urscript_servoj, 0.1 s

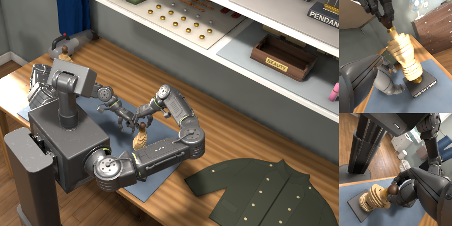R joints 99 22 -100 93 135 -74 -80, 410 16 318, 0 0 -100, -79 62 0, 26, tips 13 21 105, 20 60 105, 6 60 105, -9 34 55, -18 33 50. L joints 45 64 -68 117 98 -35 -25, 414 120 188, -9 -35 -93, -49 83 -26, 23, tips 12 -15 104, 13 -64 105, 5 -37 62, -9 -34 55, -18 -34 49. Torso joints 803. Base. Camera -421 -879 1596, 53 48 -70, 74 -66 11
servoj([1.7332, 0.3797, -1.7406, 1.6173, 2.3519, -1.2914, -1.3917]) # right
rq_move(172) # right
set_thumb([0.013, 0.021, 0.105]) # right
set_index([0.020, 0.060, 0.105]) # right
set_middle([0.006, 0.060, 0.105]) # right
set_ring([-0.009, 0.034, 0.055]) # right
set_little([-0.018, 0.033, 0.050]) # right
servoj([0.7910, 1.1145, -1.1848, 2.0487, 1.7083, -0.6045, -0.4281]) # left
rq_move(183) # left
set_thumb([0.012, -0.015, 0.104]) # left
set_index([0.013, -0.064, 0.105]) # left
set_middle([0.005, -0.037, 0.062]) # left
set_ring([-0.009, -0.034, 0.055]) # left
set_little([-0.018, -0.034, 0.049]) # left
set_torso([0.803])
set_base([0.000, 0.000, 0.0000])

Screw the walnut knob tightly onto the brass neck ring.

servoj([1.7922, 0.4652, -1.8022, 1.7514, 2.3168, -1.0581, -1.1200]) # right
rq_move(226) # right
set_thumb([0.014, 0.034, 0.101]) # right
set_index([0.019, 0.054, 0.104]) # right
set_middle([0.006, 0.055, 0.103]) # right
set_ring([-0.009, 0.034, 0.052]) # right
set_little([-0.018, 0.033, 0.049]) # right
servoj([0.7909, 1.1155, -1.1847, 2.0504, 1.7080, -0.6039, -0.4274]) # left
set_little([-0.018, -0.034, 0.048]) # left
